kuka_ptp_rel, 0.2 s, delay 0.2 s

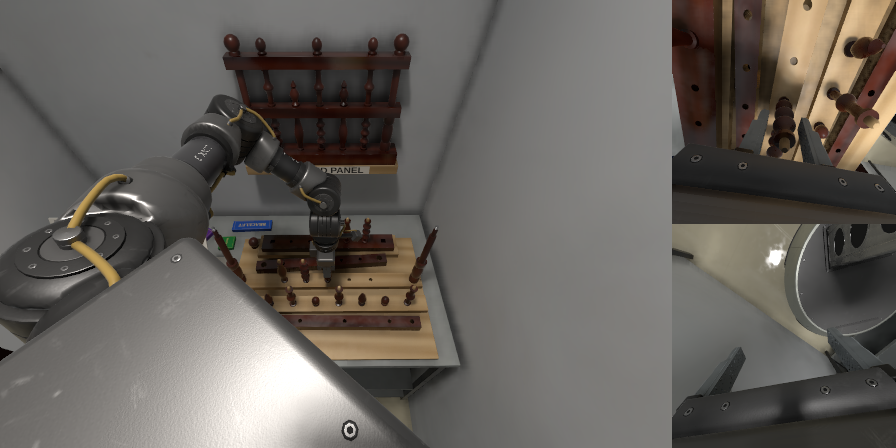R joints -33 28 -38 78 2 -35 45, 10 -298 622, 1 2 -100, 1 100 2, 110. L joints 77 44 -122 101 -51 -16 93, 429 343 889, -1 0 -100, -77 -63 1, 40. Torso joints 916. Base. Head 39 50. Camera 110 49 1608, 50 41 -77, 63 -78 0

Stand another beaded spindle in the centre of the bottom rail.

R: PTP_REL {A1 0.01, A2 0.01, A3 0.01, A4 0.04, A5 -0.04, A6 -0.05, A7 0.02}
L: PTP_REL {A1 -0.16, A2 -0.09, A3 0.03, A4 -0.20, A5 0.08, A6 0.01, A7 -0.08}
